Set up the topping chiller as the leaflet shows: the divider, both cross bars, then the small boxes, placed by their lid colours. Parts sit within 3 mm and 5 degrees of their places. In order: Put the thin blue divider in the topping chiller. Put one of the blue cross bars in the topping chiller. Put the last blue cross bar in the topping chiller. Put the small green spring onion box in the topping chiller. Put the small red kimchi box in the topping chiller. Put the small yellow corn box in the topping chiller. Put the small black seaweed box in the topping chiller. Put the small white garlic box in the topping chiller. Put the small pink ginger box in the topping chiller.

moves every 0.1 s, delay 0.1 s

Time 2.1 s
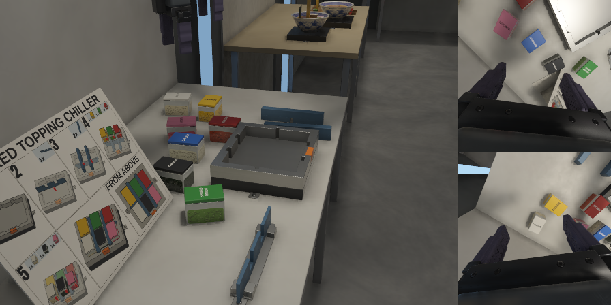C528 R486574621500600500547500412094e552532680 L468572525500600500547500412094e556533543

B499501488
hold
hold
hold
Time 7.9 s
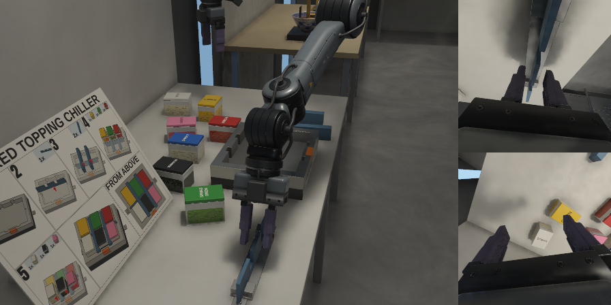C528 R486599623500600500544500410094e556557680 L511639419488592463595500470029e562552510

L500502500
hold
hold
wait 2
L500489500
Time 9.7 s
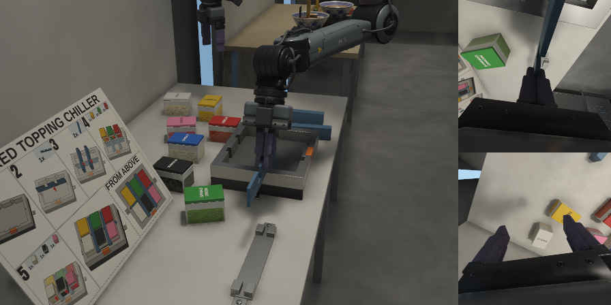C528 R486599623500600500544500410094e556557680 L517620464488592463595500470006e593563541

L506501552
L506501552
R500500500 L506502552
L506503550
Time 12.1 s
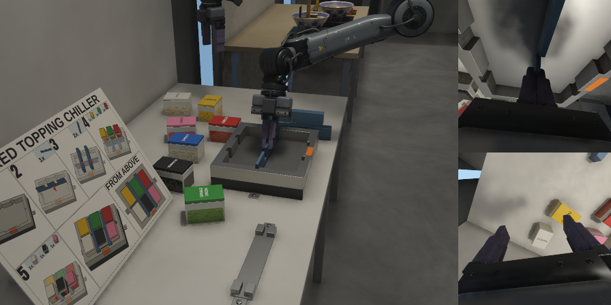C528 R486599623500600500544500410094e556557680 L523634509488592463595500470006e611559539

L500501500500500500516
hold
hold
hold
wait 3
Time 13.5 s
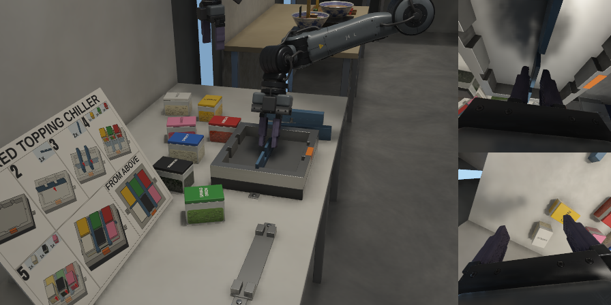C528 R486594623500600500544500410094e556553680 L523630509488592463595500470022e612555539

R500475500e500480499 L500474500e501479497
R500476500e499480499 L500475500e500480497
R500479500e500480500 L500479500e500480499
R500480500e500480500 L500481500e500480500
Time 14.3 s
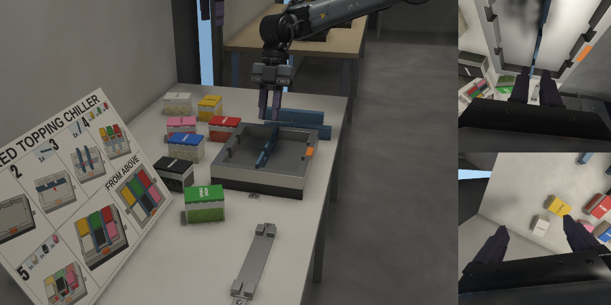C528 R486578623500600500544500410094e556538680 L523613510488592463595500470022e612539538

hold
hold
hold
hold
B500500496
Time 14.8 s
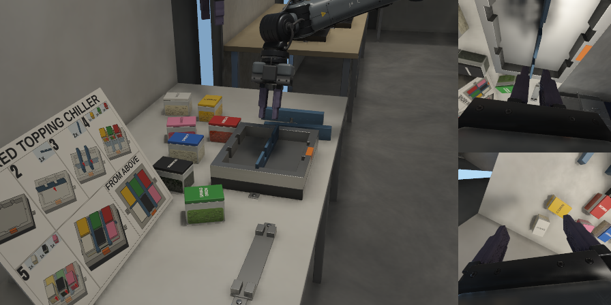C528 R486577623500600500544500410094e556536680 L523613510488592463595500470022e612538539

B500500486
B500500473
B500500460
B500500449
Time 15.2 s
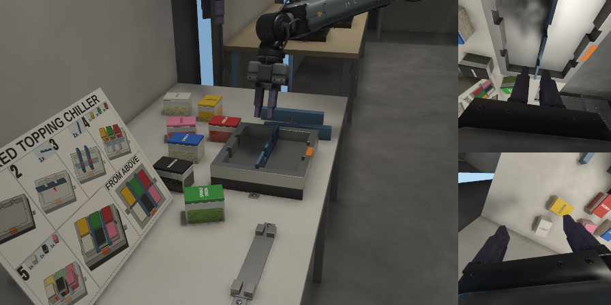C528 R487577626500600500540500409094e559536680 L519613511487592463594500466022e609538537

B500500439
B500500432
B500500428
B500500427
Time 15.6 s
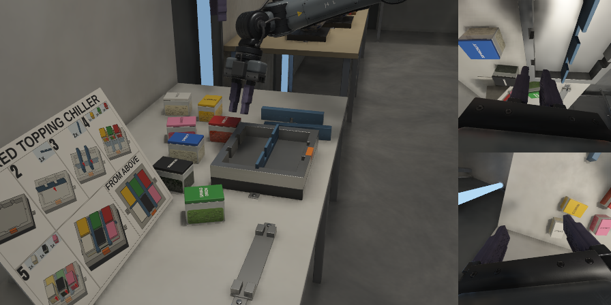C528 R493577642500600500521500402094e576536679 L500613523479592467585500447022e591538529

B500500428
B500500431
B500500438
B500500446
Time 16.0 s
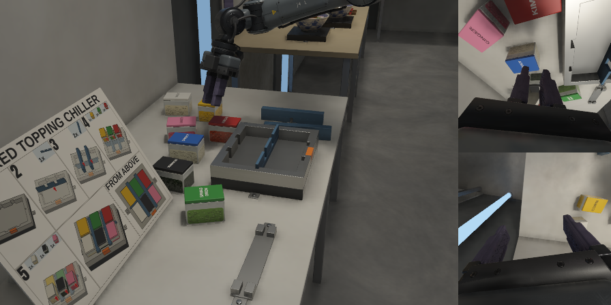C528 R502577657500600500499500400094e591536675 L483613539473592472571500430022e573538525

B500500456
B500500469
B500500483
hold
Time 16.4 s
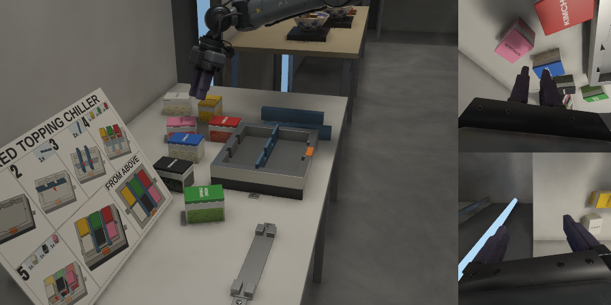C528 R508577664500600500487500401094e598536673 L476613550470592475562500422022e565538525

hold
L512502505501504499522 B500500500
L525504511502509497500
L535506514503512496500
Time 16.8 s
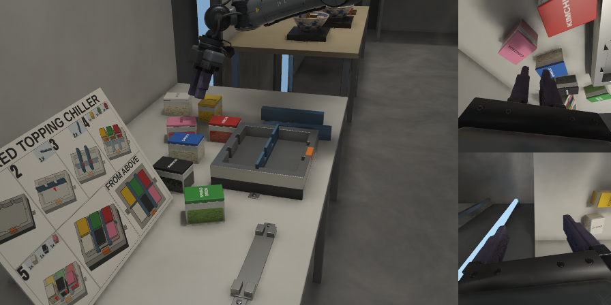C528 R508577664500600500486500401094e598536673 L477614551469592477560500420022e567537525

L538507516503513495500
L543507518503515495500
L545507519503516494500
L548508519503516494500
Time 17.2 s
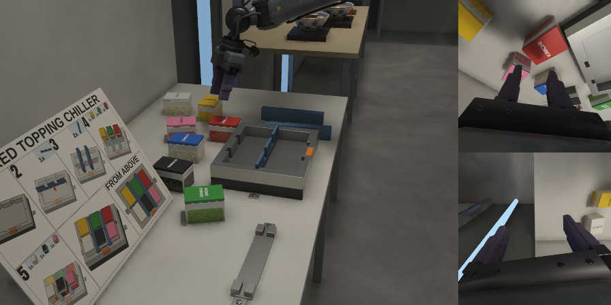C528 R508577665500600500486500401094e598536673 L497617559473596488540500408044e582531521

L547509519502517494500e517486488
L548509519502517493500e512488488
L547508518502516493500
L547508519501516493500
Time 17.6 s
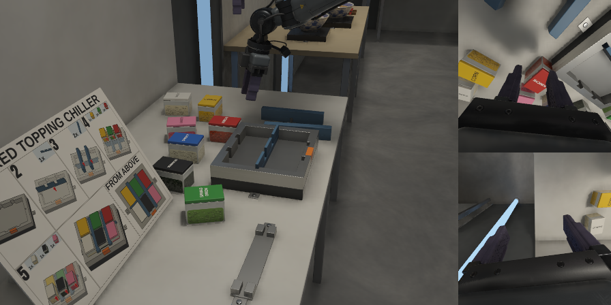C528 R508577664500600500486500401094e598536673 L518621567481598497516500401044e588525516

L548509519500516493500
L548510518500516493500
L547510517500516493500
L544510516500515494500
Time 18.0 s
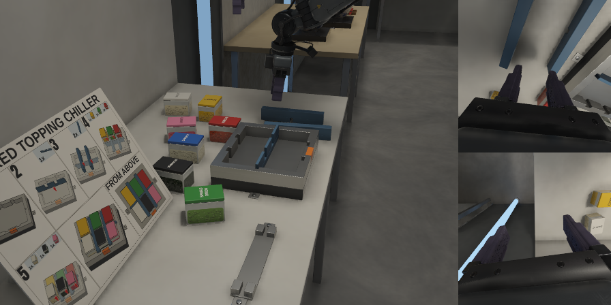C528 R508577665500600500486500401094e598536673 L537624574490599500494499400044e589523514

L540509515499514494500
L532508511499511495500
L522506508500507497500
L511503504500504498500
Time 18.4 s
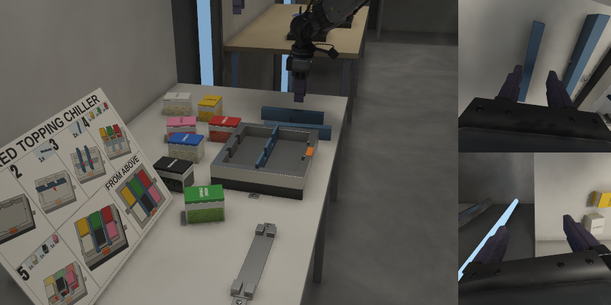C528 R508577665500600500486500401094e598536673 L555629580499600500472500404044e590524515

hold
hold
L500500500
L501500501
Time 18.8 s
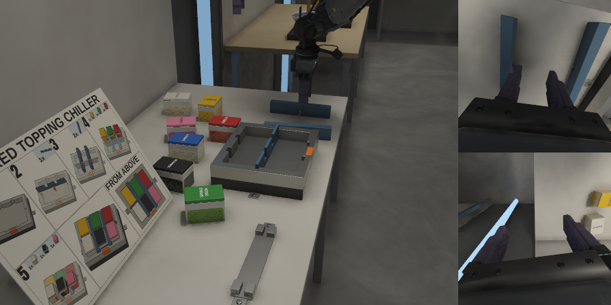C528 R508577664500600500486500401094e598536673 L557629581500600500470500405044e590524516

L505500508
L509500515
L512500522500501500500
L514500525
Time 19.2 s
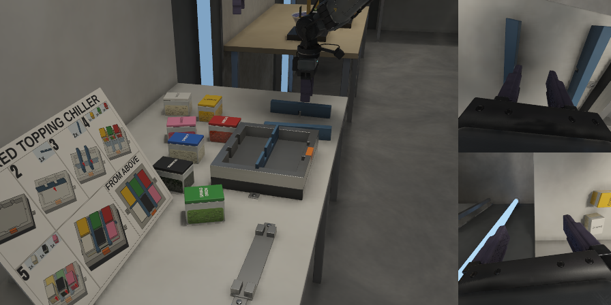C528 R509577664500600500486500401094e598536673 L559629584500600500470500405044e590525518

L512500523499501500500
L509500516
L504500508
hold
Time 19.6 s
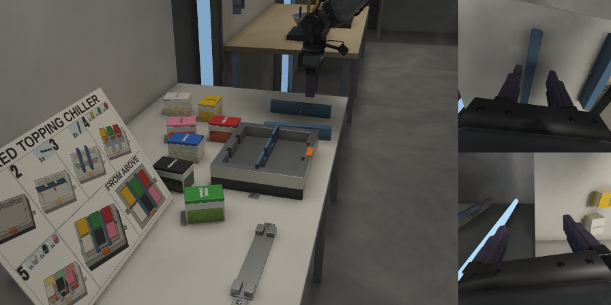C528 R508577665500600500486500401094e598536673 L565629594500600499468499405044e589528525

hold
hold
L501510499
L501522499
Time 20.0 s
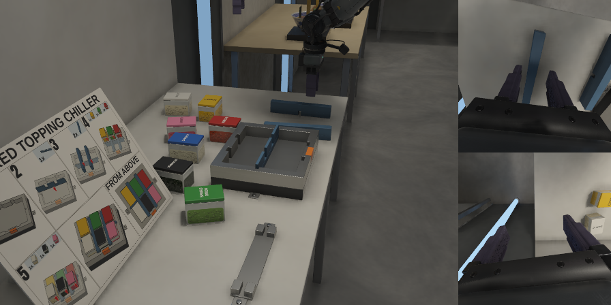C528 R508577664500600500486500401094e598536673 L565631594500600499468499405044e589528526

L500528500501500500500
L499528500501500500460
L500523499500500500460e494505508
L500516500500500500460
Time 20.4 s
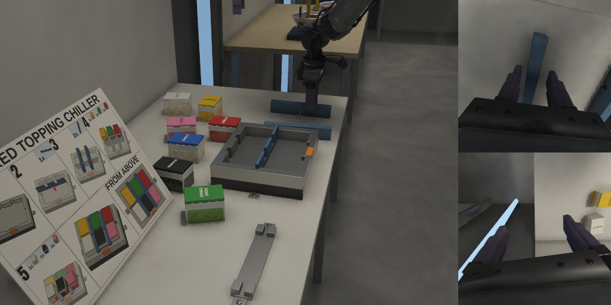C528 R509577664500600500486500401094e598536673 L565642593500600500468500405044e589530530

L500508500501500500460
L500502500
L500501499500500500500
hold
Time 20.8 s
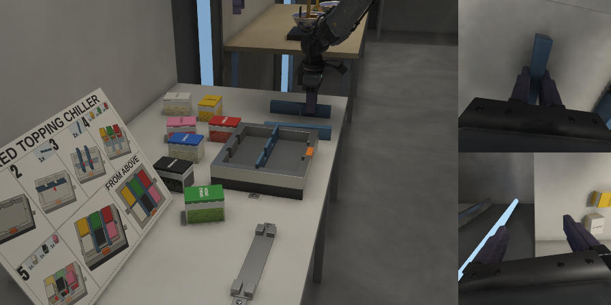C528 R508577665500600500486500401094e598536673 L565644594500600500468500405021e587531531

hold
hold
L500489499
L499475496
L495464486
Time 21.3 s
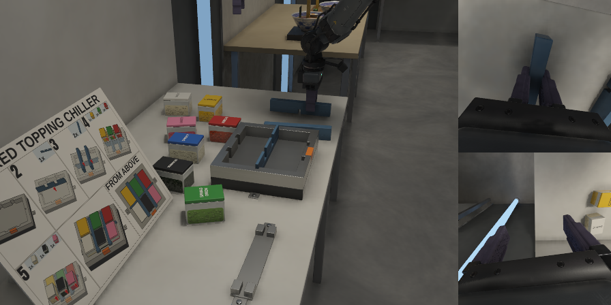C528 R509577665500600500486500401094e598536673 L565639593500600500468500405021e588530528

L491460476
L487466464
L484476456
L482484451
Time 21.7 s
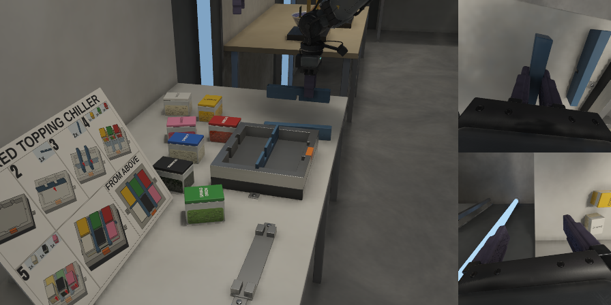C528 R509577665500600500486500401094e598536673 L560626581500600500468500405021e590524516

L481490450
L481494449500499500500
L480497448e502476474
L481499448e499479477
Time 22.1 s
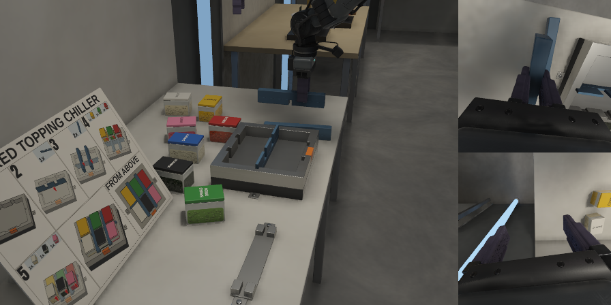C528 R509577665500600500486500401094e598536673 L551622556500600500469500405021e591511498

L481500448
L481500449500499500500
L481501449
L482503451
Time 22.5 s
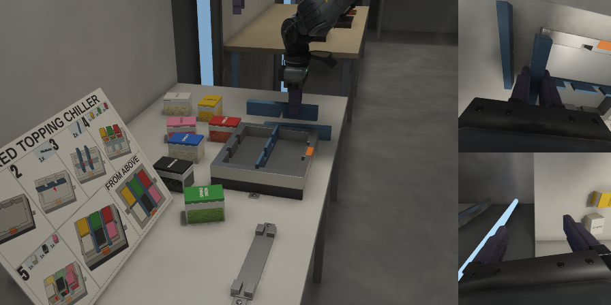C528 R509577665500600500486500401094e598536673 L542622533500600500470500405021e590504491

L484504455
L487505465
L491505477
L496504489
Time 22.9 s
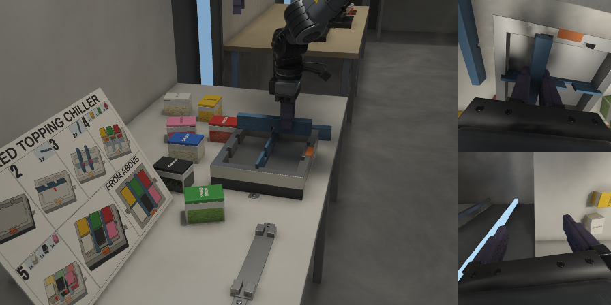C528 R508577664500600500486500401094e598536673 L536624519500600500470500405021e586502487

L499501497
hold
hold
L499506501500500501500
L499512501
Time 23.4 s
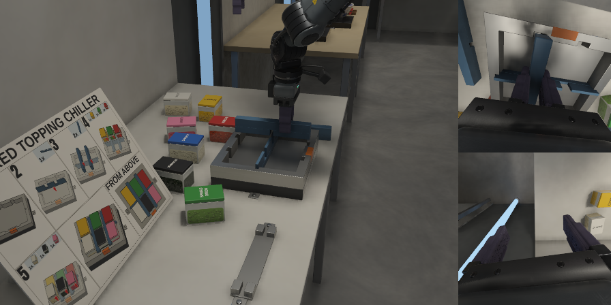C528 R508577664500600500486500401094e598536673 L536625517500600500470500405021e585503487

L500512502
L500509500
L500509500
L500511500
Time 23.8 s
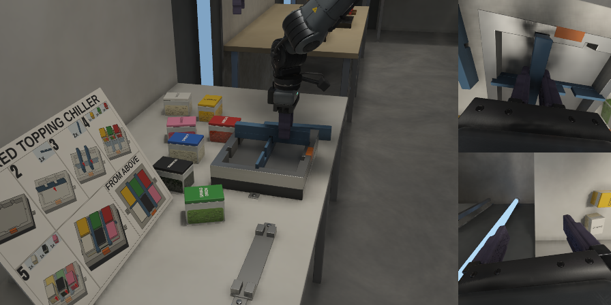C528 R508577665500600500486500401094e598536673 L535630517500600500470500405021e584507489

L500513500
L500513500
L500511500
L499507500
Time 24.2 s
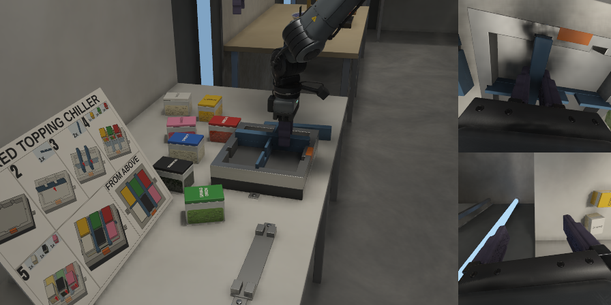C528 R509577665500600500486500401094e598536673 L535636518500600500470500405021e583510492

L500503500
hold
L500502500
hold
L500502500500500500515
L500502500500500500514
hold
